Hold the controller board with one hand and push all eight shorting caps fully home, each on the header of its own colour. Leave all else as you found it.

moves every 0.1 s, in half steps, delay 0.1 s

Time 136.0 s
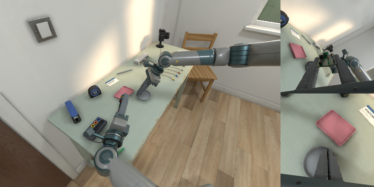C544 R500641401451587494487500599004e616565390 L484605354511500599534406496044e547605238

R531496483500542500500
R520508488
R509514492500514502500
hold
R502506498500502500511
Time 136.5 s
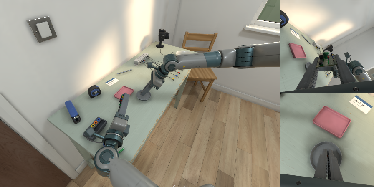C544 R504642399450587505509500600004e621568390 L484605354511500599534406496044e547605238

hold
R502498498
hold
R500492498500500498500
R500484498500500492500
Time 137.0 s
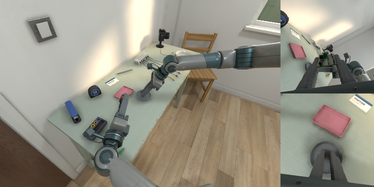C544 R504642399450587505509500600015e621568390 L484605354511500599534406496044e547605238

R498482498499500474506
R498488498497500449500
R495492497496500433500
R495496495495500427500
R499494494497500437500
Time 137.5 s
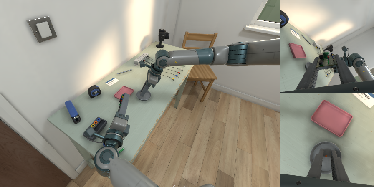C544 R503641400476597502509500600021e600561386 L484605354511500599534406496044e547605238

R503492495497500458500
R505492497499500478500
R505494497500500490500
hold
hold
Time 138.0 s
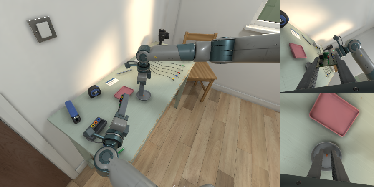C544 R503640399499600500509500600021e585556380 L484605354511500599534406496044e547605238

hold
hold
hold
hold
R502500500500500500489
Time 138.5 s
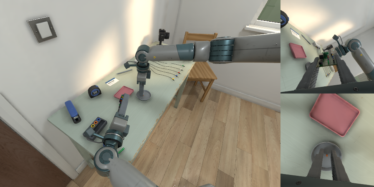C544 R503640399500600500509500600021e585556380 L484605354511500599534406496044e547605238

R502502500
R500506498
R500508498
R502512498
R503512497
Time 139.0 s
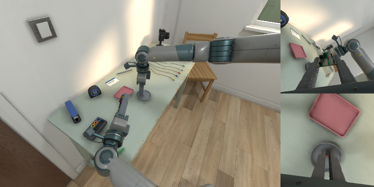C544 R503642399500600500509500600010e584556379 L484605354511500599534406496044e547605238

R503510497
hold
hold
R500500498502500500490
hold
hold
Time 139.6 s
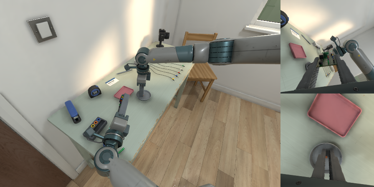C544 R503644400500600500509500600004e584557378 L484605354511500599534406496044e547605238

hold
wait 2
R501476496
R498452490500500502500
R484422471501500506500
R468404447500500510500
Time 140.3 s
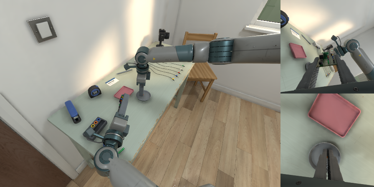C544 R502640399500600501509499600004e585555381 L484605354511500599534406496044e547605238

R451394422501500514500
R439390407499502516500
R433392398500502518500
R430396392500500518500
R425402389500500520500
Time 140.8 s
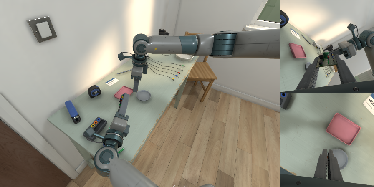C544 R491619383489599502510499600004e583550382 L484605354511500599534406496044e547605238

R424408383500500520500e452488465
R421414380501500522500
R419420378503500522500
R422430384503500522500
R431444394502500520500
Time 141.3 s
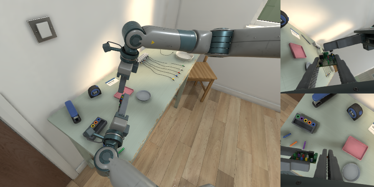C544 R474601360474597503510499600004e573547375 L484605354511500599534406496044e547605238

R454462420501500516500
R481478449501500512500
R498490472
R505496485
hold
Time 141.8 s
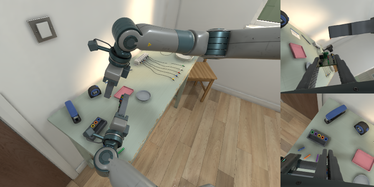C544 R467595347465594504510499599004e569547371 L484605354511500599534406496044e547605238

hold
hold
hold
hold
hold
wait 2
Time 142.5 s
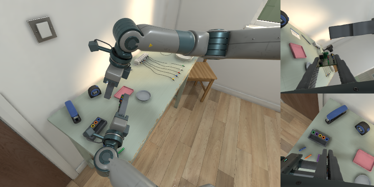C544 R467595346465594504510499600004e569547371 L484605354511500599534406496044e547605238

R502498500
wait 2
R512502498
R522506497
R534510497
R540512496
R540512496
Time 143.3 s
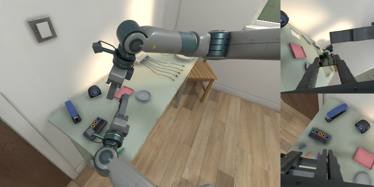C544 R471596346465594504510499600004e573549373 L484605354511500599534406496044e547605238

R534512495
R526508497
hold
R510502498
hold
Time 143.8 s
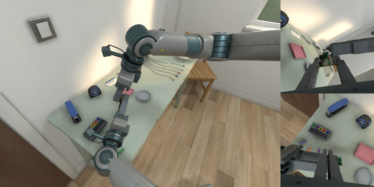C544 R476598346465594504510499600004e576551375 L484605354511500599534406496044e547605238

R503498497
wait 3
R503498497
hold
R505498497
hold
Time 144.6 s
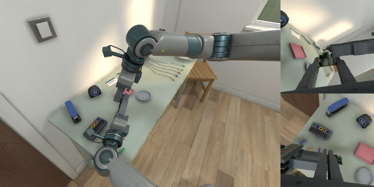C544 R476598345465594504510499600004e576551376 L484605354511500599534406496044e547605238

R505500497
R506500499
R506500499
R508500498
R508500498
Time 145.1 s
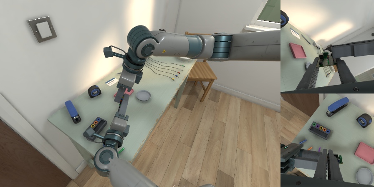C544 R477599345465594504510499600004e577552376 L484605354511500599534406496044e547605238

R508500498
hold
hold
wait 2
R502498500500500500510
R502498500500500500508
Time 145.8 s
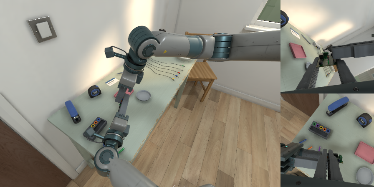C544 R478599345465594504510500600012e578552376 L484605354511500599534406496044e547605238

hold
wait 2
R498496500
R492496500502500498500
R488496501499500486500
R485498499499500474500
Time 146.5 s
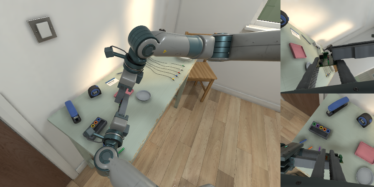C544 R477599345466594504510500600012e576551375 L484605354511500599534406496044e547604238

R491500496498500464500
R497500495498500462500
R501498494498500472500
R503496495
hold
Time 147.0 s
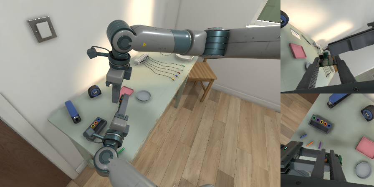C544 R475599345487599501510500600012e564544367 L484605354511500599534406496044e547605238

R504496499500500500488
hold
hold
hold
hold
R506500499
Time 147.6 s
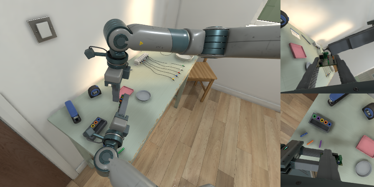C544 R475599345488599501510500600000e564544367 L484605354511500599534406496044e547605238

R512502498
R514502499
R516502499
R514502499
R514502497
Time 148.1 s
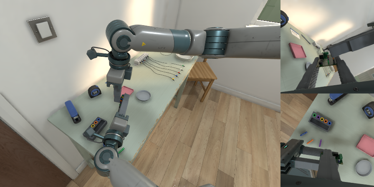C544 R477600345488599501510500600000e566545369 L484605354511500599534406496044e547605238

hold
hold
R507502496
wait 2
R502480498
R496460499
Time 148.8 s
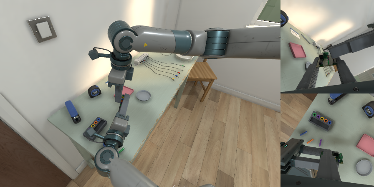C544 R478600345487599501510500600000e567545369 L485605354511500599534406496044e548605238

R496448499502492498500
R496450499504480499500
R502464500508454500500
R508474500511432504500
R515480501513414505500 L502498498501500506500
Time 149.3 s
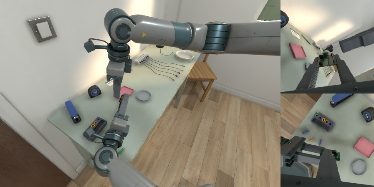C544 R477592345488599502494497600000e565539371 L484605354511500599534406496044e547605238

R516484501513408505535e519490524 L502498500501500512500
R517486503513408505500 L502500498501500524500
R516490501515410503540 L500500498504500536500
R517490503517410505535 L500502498504500550500
R516490501517410505540 L498502498505500562500
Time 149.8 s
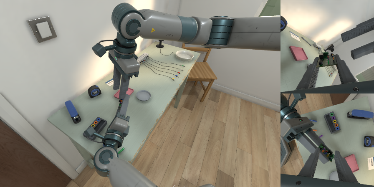C544 R480589346482598503436486575058e570536376 L484605354511500599548412495044e547604238

R519494502517410505500 L498502498506498574500
R518496500519410504500 L498502498507498582500
R518498500521408504500 L496502499507500591500
R516498501521408504500 L493502497508500596500
R516500501523408503500 L491502498507500601500
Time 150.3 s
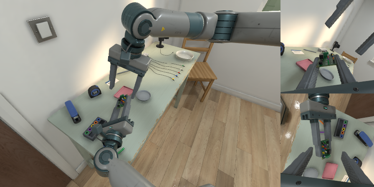C544 R483588346477597503404477518083e575533382 L483606354510500599587452491044e545604236

R517502503523408503500 L493500497507500601500
R518504500526406505500 L494498499507500599500
R517506503526408505500 L494496499508500594500
R518510500528408504500 L494496499506500587500
R516510501527408502500 L496496499506500578500
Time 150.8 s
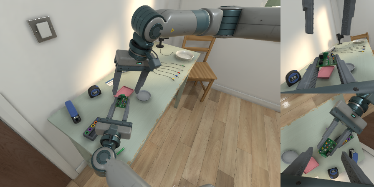C544 R486589347472596504416477451083e580530386 L481606354510500600597520490044e543604235

R516512501529408502500 L496496499506500566500
R516514501529408504500 L498496498506500556500
R517514503531410504500 L497496497502500540500
R516516501529414504500 L500496498501500526500
R508516500523434503500 L502496498501500514500
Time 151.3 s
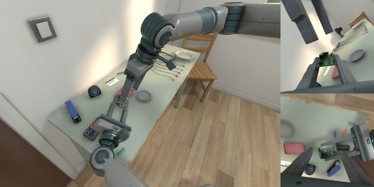C544 R489593348467594504465492407083e584528390 L480606354510500600581559492044e541604235

R502516500515458501500 L502496498502500508500
R496514499508478500500
R496510499
hold
hold
